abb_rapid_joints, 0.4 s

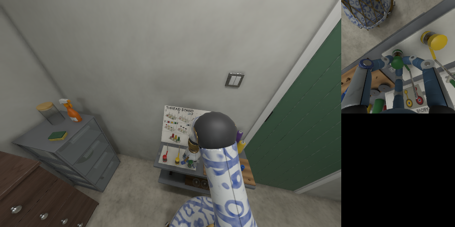R joints -42 33 -21 122 23 29 -28, 411 160 59, 0 0 -100, 84 54 0, 21, tips 0 -21 146, 15 10 144, -13 10 146. Torso joints 552. Base. Camera 22 176 786, 73 23 -65, 30 -95 0
MoveAbsJ [-42.2,32.7,-20.5,121.8,22.6,29.0,-27.9], vmax, fine, tool0;
g_MoveTo 20.7;
Set_thumb [0.0,-20.7,146.1];
Set_index [15.2,9.9,144.4];
Set_middle [-12.7,10.0,146.3];
Set_torso [551.6];
Set_base [0.0,0.0,0.0];

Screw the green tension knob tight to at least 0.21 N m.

MoveAbsJ [-52.9,35.7,-33.0,121.7,35.7,32.5,12.9], vmax, fine, tool0;
g_MoveTo 5.8;
Set_thumb [0.0,-3.1,137.6];
Set_index [-1.7,-1.3,134.1];
Set_middle [7.2,-6.2,131.3];
Set_base [0.0,0.1,0.0];
